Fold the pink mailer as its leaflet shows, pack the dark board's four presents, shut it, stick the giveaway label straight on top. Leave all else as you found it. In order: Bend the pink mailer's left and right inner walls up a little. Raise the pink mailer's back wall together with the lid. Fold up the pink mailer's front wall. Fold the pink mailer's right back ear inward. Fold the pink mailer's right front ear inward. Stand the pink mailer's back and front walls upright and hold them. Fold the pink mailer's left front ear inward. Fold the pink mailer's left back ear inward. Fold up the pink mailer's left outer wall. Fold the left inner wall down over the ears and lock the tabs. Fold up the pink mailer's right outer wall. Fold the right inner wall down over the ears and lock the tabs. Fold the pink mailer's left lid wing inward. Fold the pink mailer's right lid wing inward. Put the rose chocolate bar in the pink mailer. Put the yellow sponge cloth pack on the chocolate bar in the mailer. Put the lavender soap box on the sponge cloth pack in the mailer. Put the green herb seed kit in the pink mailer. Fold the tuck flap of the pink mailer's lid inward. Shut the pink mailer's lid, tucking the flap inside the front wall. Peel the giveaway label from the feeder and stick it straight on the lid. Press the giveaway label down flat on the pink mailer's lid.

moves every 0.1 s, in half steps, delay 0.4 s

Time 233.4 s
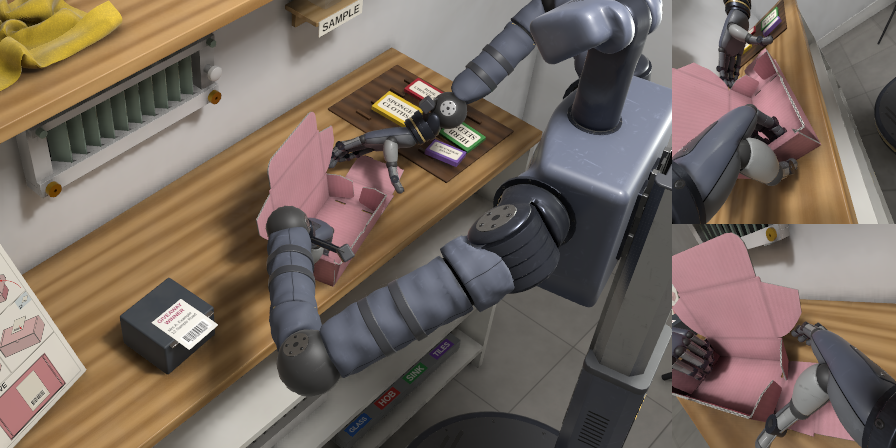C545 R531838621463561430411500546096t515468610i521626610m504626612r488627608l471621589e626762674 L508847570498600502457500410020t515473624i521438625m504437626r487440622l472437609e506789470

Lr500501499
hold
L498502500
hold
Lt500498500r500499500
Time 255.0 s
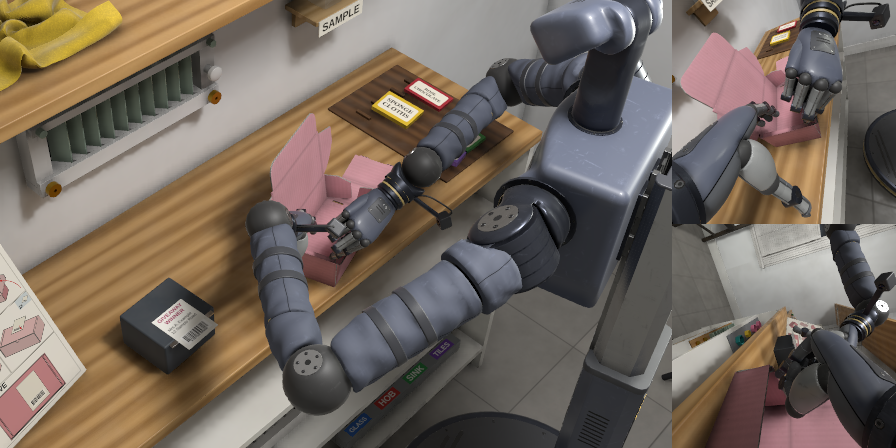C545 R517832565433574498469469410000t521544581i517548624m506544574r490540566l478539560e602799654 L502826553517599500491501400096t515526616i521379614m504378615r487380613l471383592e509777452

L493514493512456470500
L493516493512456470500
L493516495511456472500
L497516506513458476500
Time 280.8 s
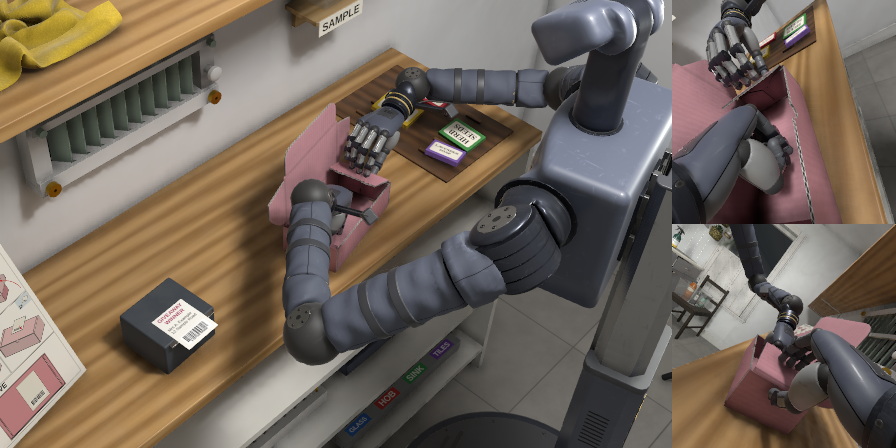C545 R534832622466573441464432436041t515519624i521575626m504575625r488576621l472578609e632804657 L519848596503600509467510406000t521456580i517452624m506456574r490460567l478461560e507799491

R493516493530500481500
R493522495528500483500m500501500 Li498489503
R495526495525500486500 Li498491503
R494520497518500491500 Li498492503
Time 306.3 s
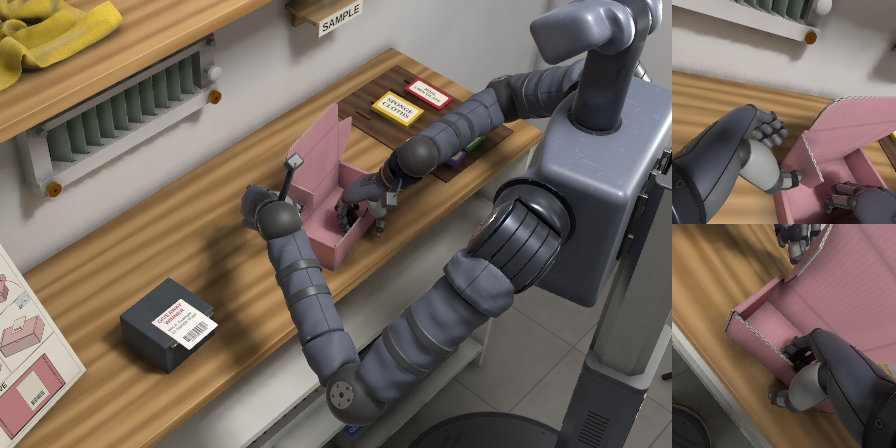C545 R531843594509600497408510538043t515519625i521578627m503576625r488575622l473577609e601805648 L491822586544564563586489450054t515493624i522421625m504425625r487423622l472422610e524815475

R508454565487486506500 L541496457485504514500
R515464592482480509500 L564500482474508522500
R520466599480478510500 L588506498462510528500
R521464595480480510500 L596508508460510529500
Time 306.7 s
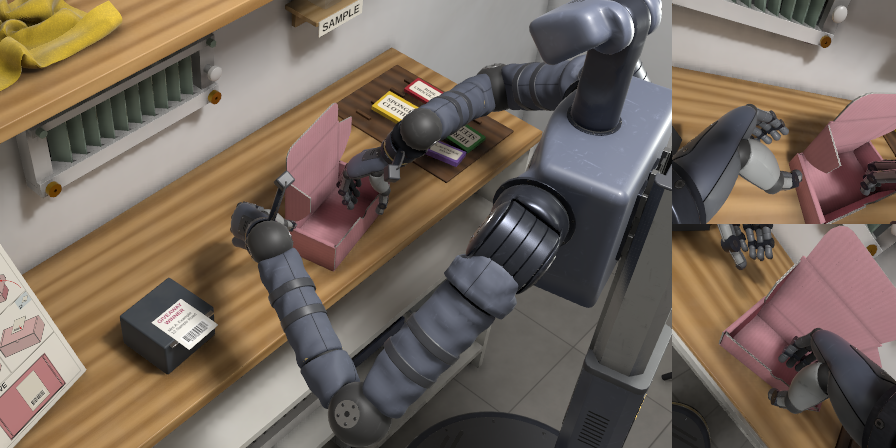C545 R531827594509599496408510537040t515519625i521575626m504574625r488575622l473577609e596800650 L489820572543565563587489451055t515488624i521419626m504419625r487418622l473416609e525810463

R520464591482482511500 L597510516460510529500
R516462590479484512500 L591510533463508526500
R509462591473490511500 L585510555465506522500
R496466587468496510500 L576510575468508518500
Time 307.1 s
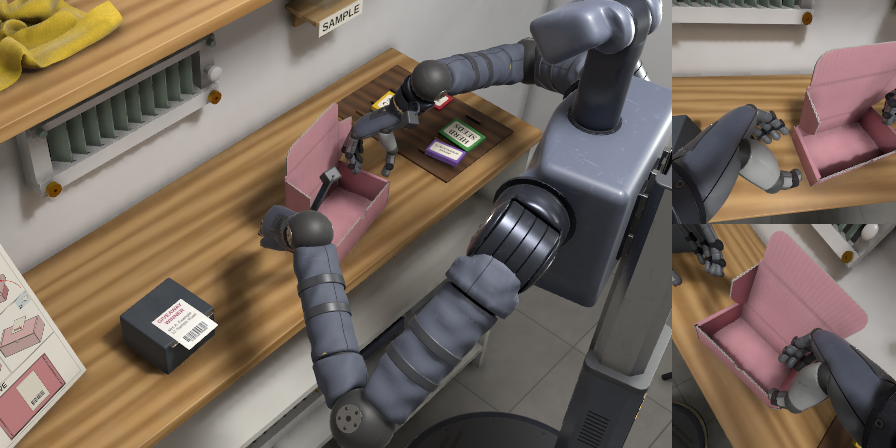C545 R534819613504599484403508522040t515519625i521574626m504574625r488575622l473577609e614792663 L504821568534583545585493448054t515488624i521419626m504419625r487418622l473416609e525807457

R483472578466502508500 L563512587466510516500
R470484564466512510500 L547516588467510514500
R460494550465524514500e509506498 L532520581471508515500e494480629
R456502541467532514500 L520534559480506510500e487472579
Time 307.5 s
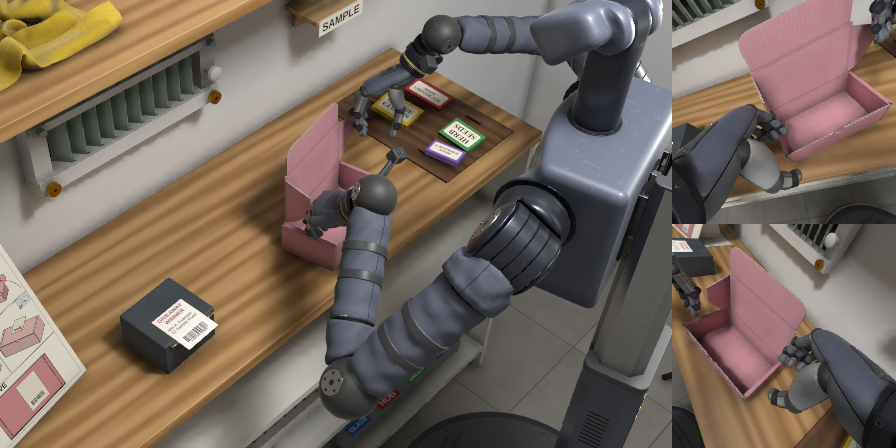C545 R537810631498595468401502512040t515519625i521574626m504574625r488575622l473577609e635782669 L522824575519596520584495445054t515488624i521419626m504419625r487418622l473416609e521813477

R450506539467536514500 L510552534489504504500e495486529
R447512531469536515500 L510574514496506499500e508510491
R451518523471532513500 L514590499501506496500e518526471
R457528510480522510500 L512574492
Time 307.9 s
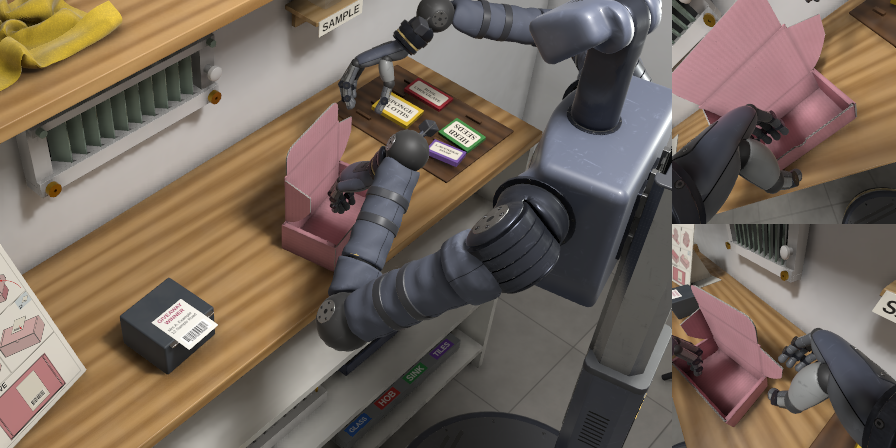C545 R528807645482581444404497526040t515519625i521574626m504574625r488575622l473577609e639781669 L532829593508600495581491442054t515488624i521419626m504419625r487418622l473416609e519811512

R464540499491512506500 L507542495
R478556488 L500520498
R492566478500504502500 L500516500500502500500
R500552480 L500518498i500499500
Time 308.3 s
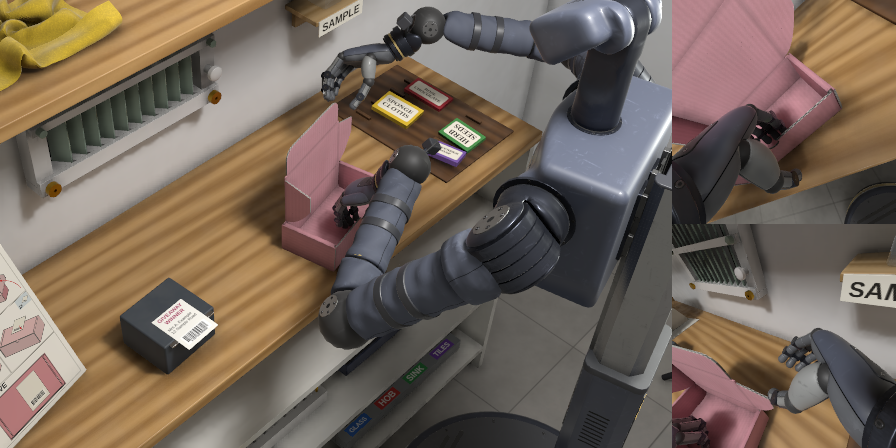C545 R518809650463567435412496546040t515519625i521574626m504574625r488575622l473577609e638786667 L534844594509599493579489439054t515488624i521419626m504419625r487418622l473416609e521813510

R502524490
Li500497500
hold
Li500496501m500499501
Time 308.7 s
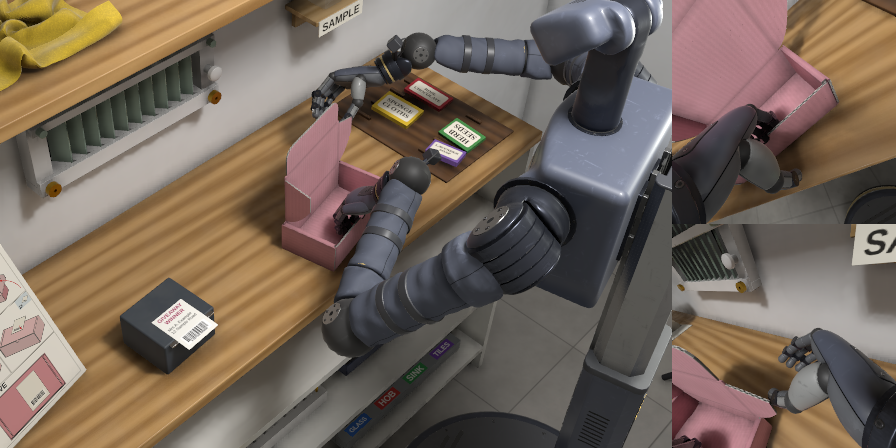C545 R514822646459564435414495550040t515519625i521574626m504574625r488575622l473577609e635794663 L534847594507600495578491439053t515488624i521421625m504419625r487418622l473416609e522815507

hold
Li500495500
R497502504 Li501495500m501498501
hold
Li501494501
hold
Li500494501
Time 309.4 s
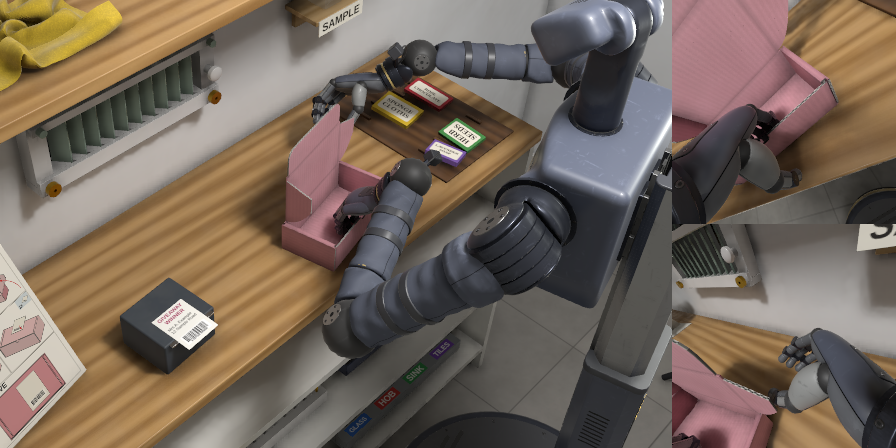C545 R514822646459564435414495550040t515519625i521574626m504574625r488575622l473577609e635794663 L534847594507600496578492438053t515488624i521421625m504419625r487418622l473416609e522815507

R502502500502500502500 Li500494501
R520502492506498509500 Li500493501
R538502483511498518500
R545504476512500525500 Lm500498501
R540506471512500525500
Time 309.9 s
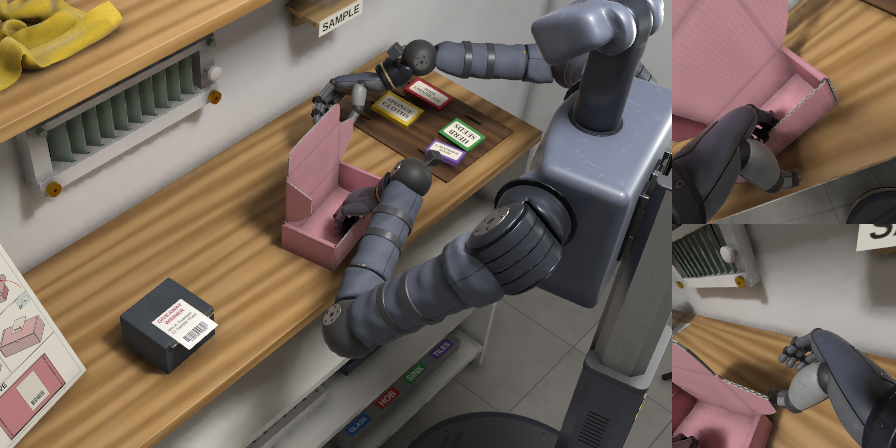C545 R514822646458564436414494550040t515519625i521574626m504574625r488575622l473577609e636794663 L534847594507600495578492438053t515488624i521420625m504419625r487418622l473416609e522815507

R529508465509500516500 Li501492500m500499501
R517508464
R502508466497500495500t500496500
R491506470491500484500t501495500
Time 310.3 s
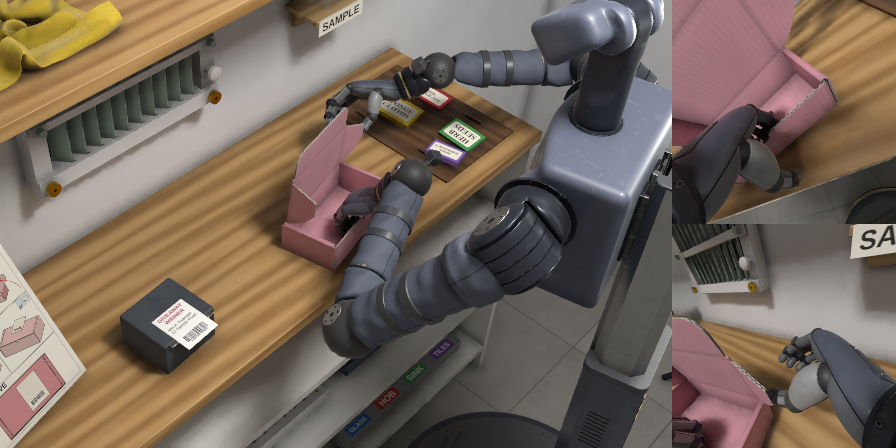C545 R522823642450563441415479549038t515521624i521574626m504574625r488575622l473577609e644794663 L534847594507600496578492438054t515488624i521420626m504418625r487418622l473416609e522815507

R480502476484500475500t501495500 Li501491500
R471498480482500468500t501495501
R463496483482500466500t502496501
R464496485483500470500
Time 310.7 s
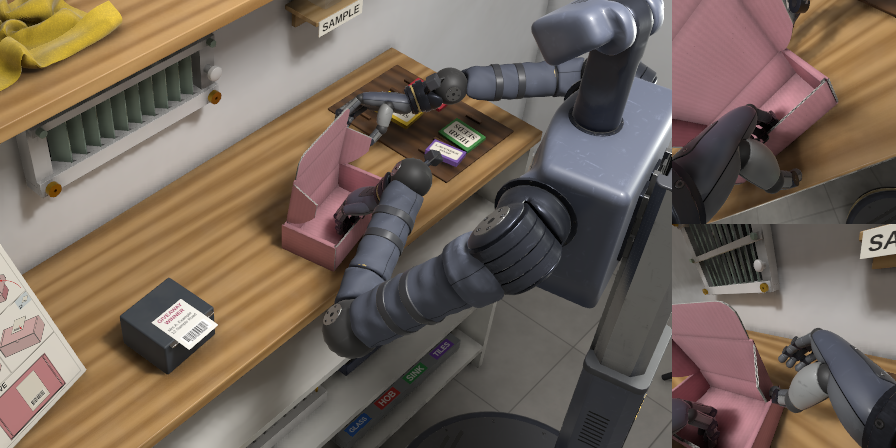C545 R525824635449563441416476549037t514522624i521574626m504574625r488575622l473577609e650797660 L534847594507600495578492438054t515488624i521420625m504418625r487418622l473416609e522815507

R478498490489500484500t503499500
Rt503500500
R498502502t504501500 Lm499499501
Rt504502500 Li501496500
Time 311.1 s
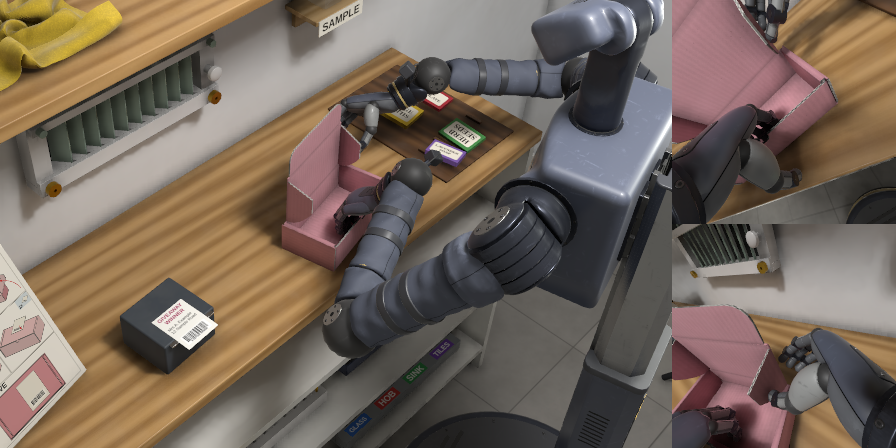C545 R519823630465565432413505550043t513516625i521574626m504574625r488575622l473577609e637800660 L534847594507600495578492438055t515488624i521417625m504419625r487418622l473416609e522815507

Li501497500m499499501
R496502499t501506500i500494500m500495500r500495500l500495500 Li501498500
R494500497500500498500 Li501498501
R491500494t500506500i500494500m500495500r500495500l500495500 Li501499501
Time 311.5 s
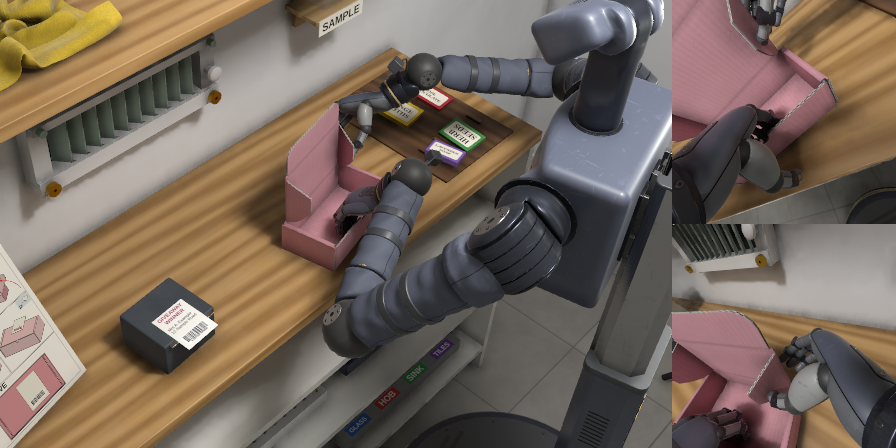C545 R518823629466564431414507550043t514516625i521574626m504574625r488575622l473577609e635800660 L534847594506600496578492438056t515488624i521415625m504419625r487418622l473416609e522815507

R489500494t500506500i500494500m500495500r500495500l500495500
R489502494t501500500i500494500m500495500r500495500l500495500 Li502500500m500498501
R491502496498500498500i500494500m500495500r500495500l500495500
R491500494i500494500m500495500r500495500l500495500 Li502501500
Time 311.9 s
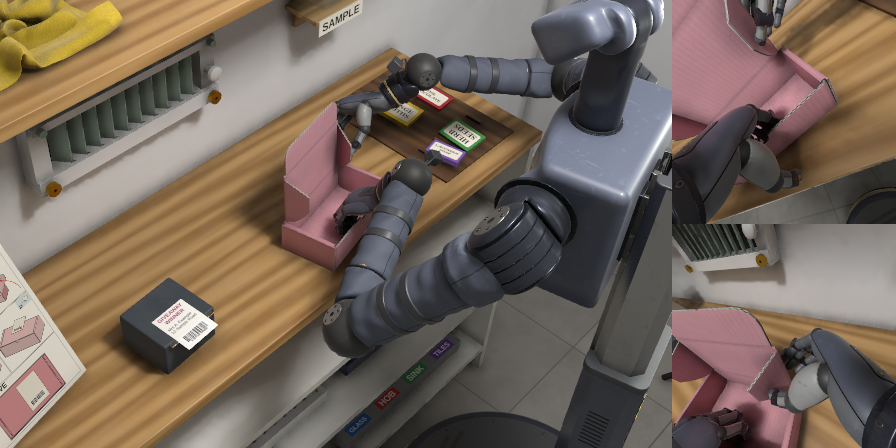C545 R518823629466564431414508550035t514520625i521569626m504570625r488570622l473572609e635801659 L534847595506600496578492438055t515488624i521416625m504419625r487418622l473416609e522815507

R491500492i500494500m500495500r500495500l500495500
R491500492i500494500m500495500r500495500l500495500 L503516496495500495500i501502501
R491500492m500494500r500495500l500495500 Lm499497501
R489500494498500498500t502507499i500498499m500500499r500493500l500493500
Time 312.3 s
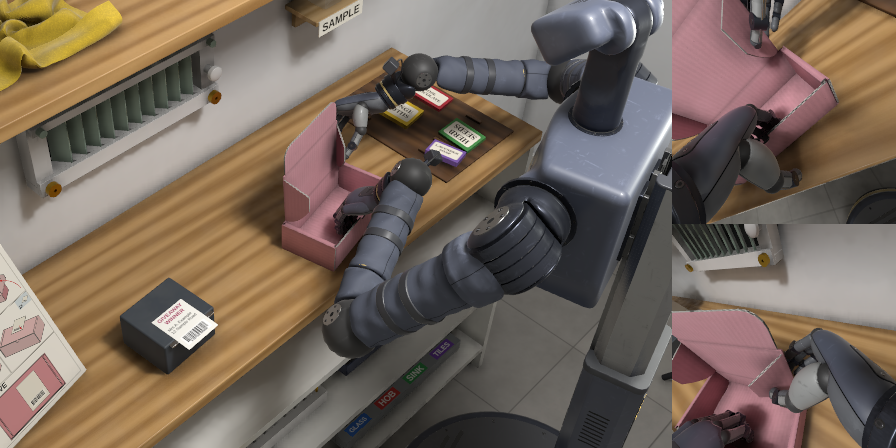C545 R516823627467564431414509549027t513520625i521561626m504563626r488564622l473566609e632801659 L534847595506600496578492439055t515488624i521416625m504420625r487418622l473416609e522815507

R489500494t502511498i500497498m500500499 Li501503501m499497501
R491500494t502512498i500497498 Li501503500
Rt502512498i500495498m500497499r500498499l500497500 Li501504500
Ri500495499r500497499
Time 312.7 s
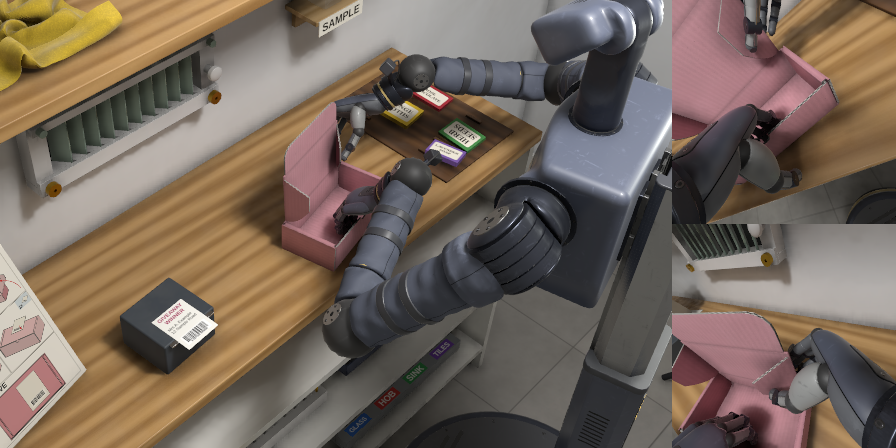C545 R515823626467564431413509549022t513520625i521556626m504558626r488558622l473560609e631802658 L534847595507600496579492439055t515488624i521416626m504419626r487418622l473416609e522815507

Rt501508499i500494499 Li501504500m500496501
Rt501508498i500493498m500497499r501497499l500498500 Li501505500
Rt501509498i499493498m500497500r501496499l500497500
Rm500497500
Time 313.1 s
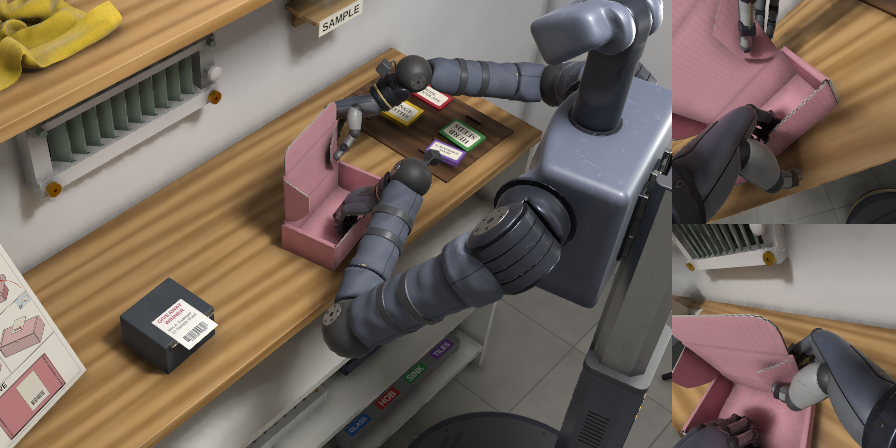C545 R514823625468564430414510549009t515530623i521553624m504557624r487554622l473554609e629803658 L534847595507600496579492439055t515488624i521417626m504419625r487418622l473416609e522815507

R500500502t500505499i500496499m500499500r500498499l500499500 Lt500496500i500506500m500502500r500504500l500504500
R504500509t500501500i501499500m500501500r500500499l500501500 Li500505500m500503500
R508500514t500499500i501502500m500503500r500502500l500503500
R511500518t500498500i500503500m500504500r500503500l500505500 Lt500500501i500501500m500501500
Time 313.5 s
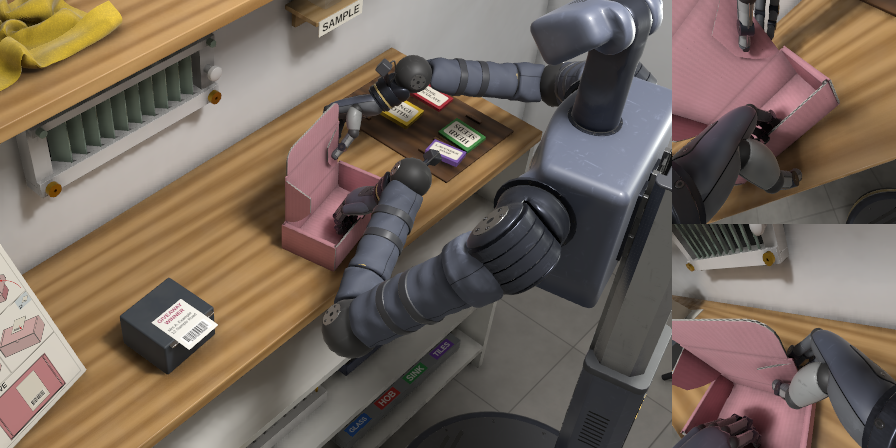C545 R514822625468564430414510549005t515532623i520550624m504553624r488553622l473551609e629803658 L534847595507600496579492439054t515488624i521417626m504420625r487418622l473416609e522815507

R511500518t500497499i500504499m500505500r500504500l500505500 Lt500489499i499507500m500504500
R511500518t500495500i500507500m500508501r500507500l500506500 Lt502475495i499514499m500507499
R510500520t501486500i500518500m500516501r500520500l500520500 Lt503465490i499521497m500511498
R516500534t501475500i500527501m500522501r500525500l499526501 Lt499510501i500506500m500499500
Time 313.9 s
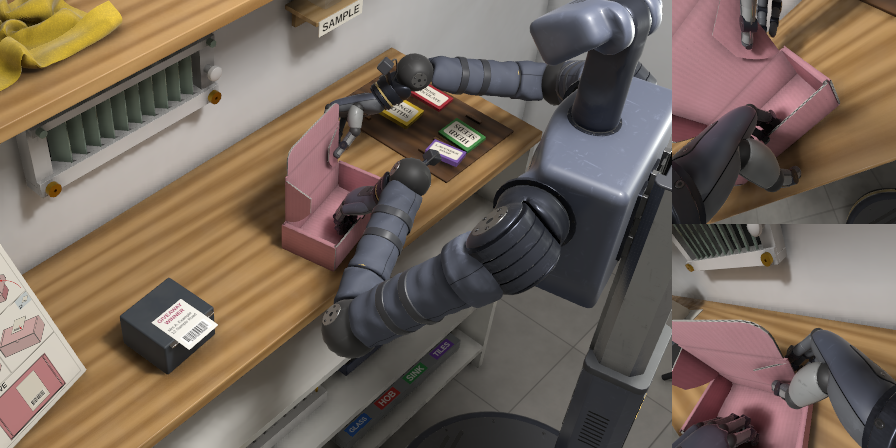C545 R515822626468564430414510549008t515530624i522552625m504555624r488554621l473553609e630802659 L533847595507600496579492439050t515484624i521418625m504421625r487422622l473420609e522815507

R522498547t501466498i500532501m500525501r500529500l498528499 L501504496i501499501m500495501
R527496552t500481500m500520501l500518498e530472516 L492466500496498497500i501491502m500492502
R535492553t500497500m500512500r500511500l501509498 L485432505498496500500i501491501m500494501
R555480555t500506501l501504499 L488416500i500497500m500498500
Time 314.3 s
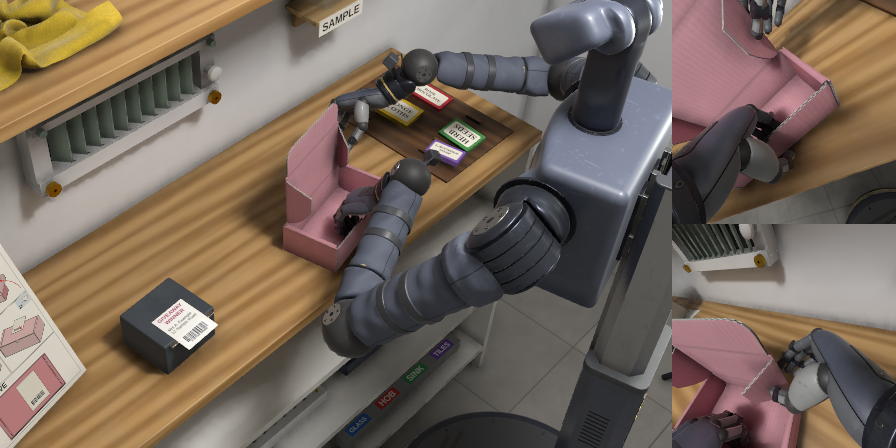C545 R518822632468564430414510549041t515515624i522571625m504572625r488573622l472574610e635799660 L534848595507600495579491439014t517459619i520431623m504430624r487422622l473420609e522815507

R573474556502496500500t500505501l500503499 L495424485502500500500m500501500
R571478556512486502500t500502500i499500500m500501500l500502499 L498438467509502498500i500501500m500501500
R556490557523474506500 L491450448517502495500e481492439
R542502557529464507500 L476462430521502494500
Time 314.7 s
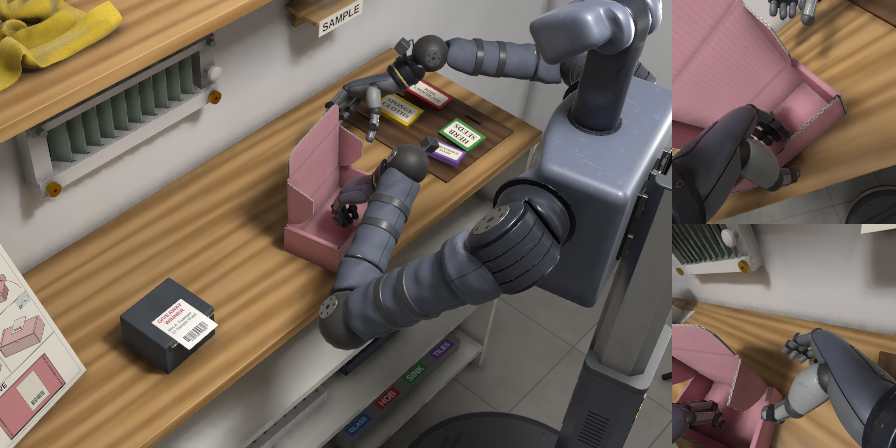C545 R524821642468564430414510549079t515498624i522592626m504591626r488592622l472592608e640795663 L532839595508600494579490440047t515483624i521422625m504422625r487422622l473420609e521813510

R536508558531458508500 L463468424526502493500
R534510557533458510500 L453474426528500491500
R536510558535458511500 L445480437528494491500
R538512558535458511500 L436494451525482486500
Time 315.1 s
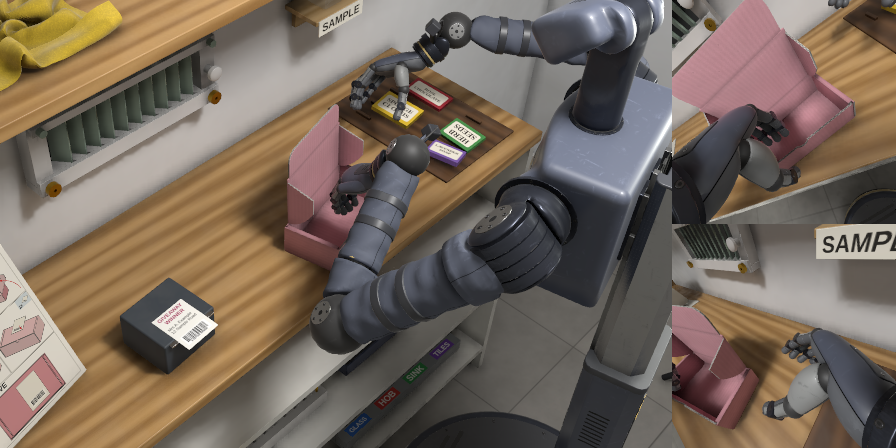C545 R539817654475571434408502538076t515501624i521593626m504592625r488593622l472594607e652786665 L531826587510599503579494438047t515484624i521422625m504422625r487422622l473420609e517810505

R538512560533458508500 L425506466522472482500e520484414
R538514558533460508500 L415516476522466480500e520488435
R538512558533460510500 L420518483520468481500
R538512558533458510500 L453510489512480490500
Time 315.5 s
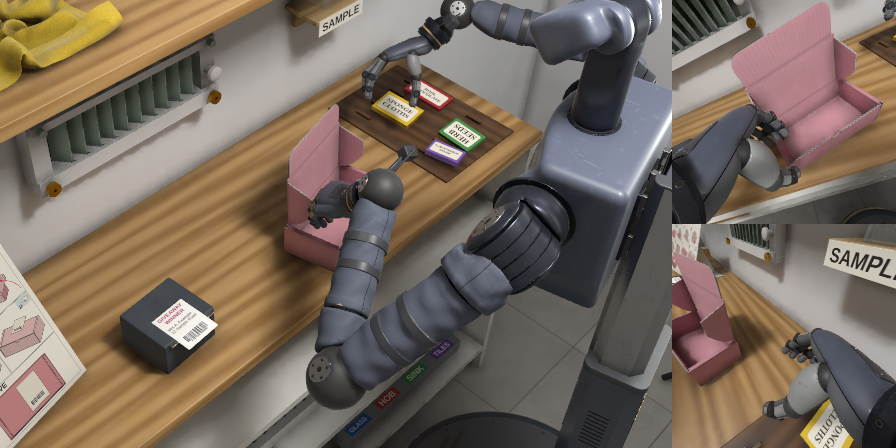C545 R547820667487584447401490508076t515501624i521592626m504593625r488593622l472594607e651786665 L520820573516596523580501440047t515484624i521422625m504422625r487422622l473420609e516808478

R538510558535458509500 L484502497
R540514556535458509500
R540514556533460508500
R540512556533460510500
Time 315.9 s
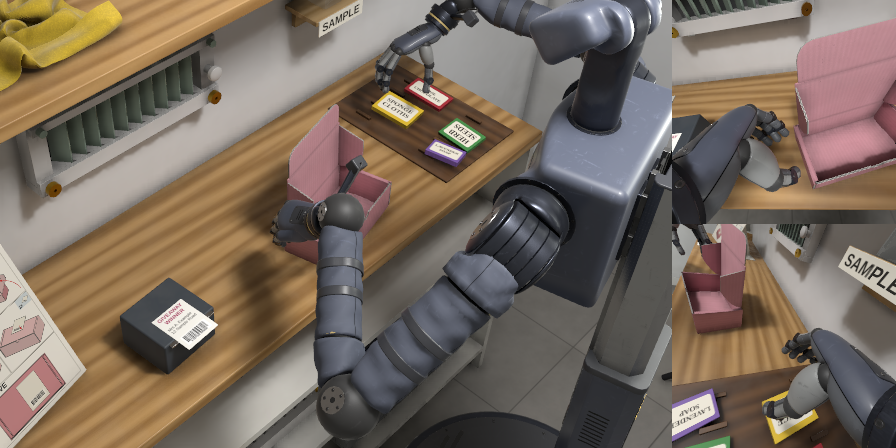C545 R555823680494594466404485475076t515501624i521592626m504593625r488593622l472594607e649785666 L504823569522589541591496459047t515484624i521422625m504422625r487422622l473420609e520806463

R540514556533458508500
R540514556533458508500
R536512549529464507500
R521506530517480505500
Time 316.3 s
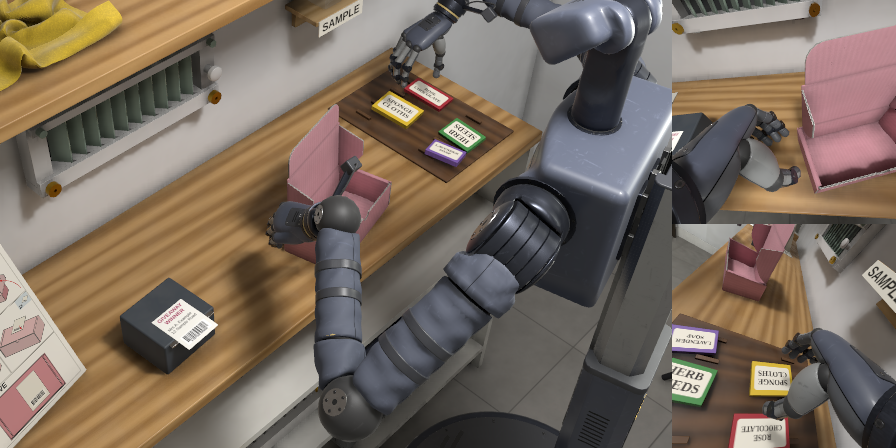C545 R564826693494599489417489445076t515501624i521592626m504593625r488593622l472594607e646784667 L503823569521588542592497460047t515484624i521422625m504422625r487422622l473420609e521806462

hold
hold
hold
hold
